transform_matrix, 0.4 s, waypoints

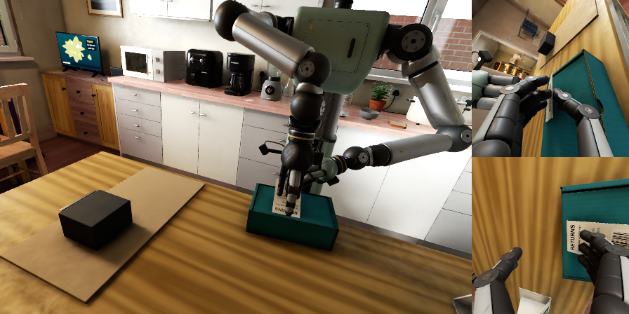R 590 -7 966, 21 4 -98, -97 -14 -21, 93, tips 0 -57 145, 23 55 147, 0 54 146, -23 55 147. L 465 -16 948, 63 -73 -27, -47 -8 -88, 0, tips 0 10 145, 23 -12 147, 0 -4 144, -23 -11 146. Base. Camera 1126 17 1313, -86 -28 -43, -35 93 9
right matrix: 0.146 -0.967 0.209 0.590 -0.989 -0.141 0.039 -0.007 -0.008 -0.213 -0.977 0.966; gripper: 0.093; thumb: 0.000 -0.057 0.145; index: 0.023 0.055 0.147; middle: 0.000 0.054 0.146; ring: -0.023 0.055 0.147
left matrix: -0.620 -0.468 0.630 0.465 -0.680 -0.079 -0.729 -0.016 0.391 -0.880 -0.269 0.948; gripper: 0.000; thumb: 0.000 0.010 0.145; index: 0.023 -0.012 0.147; middle: 0.000 -0.004 0.144; ring: -0.023 -0.011 0.146
base: 0.000 0.000 0.000

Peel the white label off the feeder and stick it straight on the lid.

right matrix: 0.146 -0.968 0.206 0.587 -0.989 -0.144 0.027 -0.006 0.003 -0.208 -0.978 0.957; thumb: 0.000 -0.056 0.145; middle: 0.000 0.055 0.146
left matrix: -0.619 -0.468 0.631 0.462 -0.682 -0.080 -0.727 -0.017 0.391 -0.880 -0.270 0.941; thumb: 0.000 0.003 0.142; middle: 0.000 0.007 0.138
